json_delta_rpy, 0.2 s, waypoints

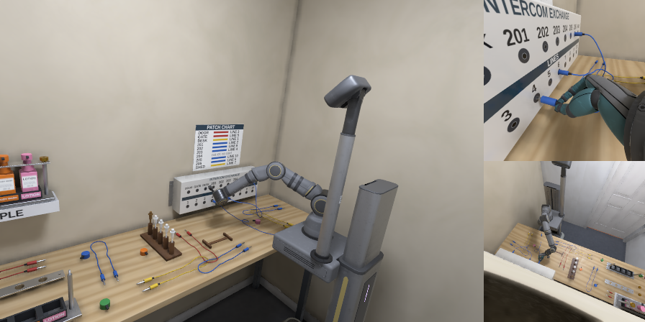R 617 167 101, 71 0 -71, -1 -100 0, 0, tips 13 34 104, 15 47 106, 6 36 60. Base. Camera -513 1120 777, 69 -68 -26, -67 -73 11

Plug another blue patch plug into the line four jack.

{"arm": {"position": {"x": 9.6, "y": -0.1, "z": 0.8}, "rotation": {"roll": 0.0, "pitch": -0.1, "yaw": 0.0}, "thumb": {"thumb_x": 1.0, "thumb_y": 15.0, "thumb_z": -6.0}, "index": {"index_x": 1.0, "index_y": -16.0, "index_z": -7.0}, "middle": {"middle_x": 0.0, "middle_y": 0.0, "middle_z": -2.1}}}
